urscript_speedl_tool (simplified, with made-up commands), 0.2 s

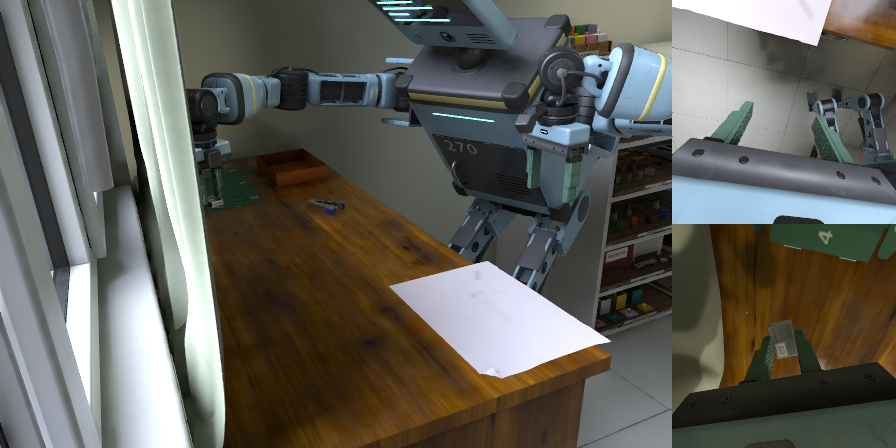R -312 415 1209, 0 100 0, 72 0 69, 29. L 364 351 956, 0 100 0, -37 0 93, 80. Base. Camera 492, -2 38 92, 100 6 0

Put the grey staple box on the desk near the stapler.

right: speedl(in_tool([-0.109, 0.118, -0.004, 0.02, -0.02, -1.35]), a=5)
right: rq_move(193)
left: speedl(in_tool([0.000, 0.000, 0.000, 0.00, 0.00, 0.00]), a=5)
left: rq_move(70)
set_base([0.000, 0.000, 0.00])
